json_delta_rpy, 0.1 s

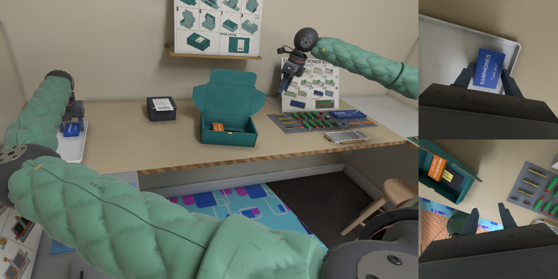R 759 -423 232, 12 5 -99, 33 -95 -1, 44. L 1080 367 21, 18 -5 -98, -25 -97 0, 60. Base. Camera 122 426 600, 66 -51 -56, -54 -83 13

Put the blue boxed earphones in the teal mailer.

{"left": {"grip": 0.39}}
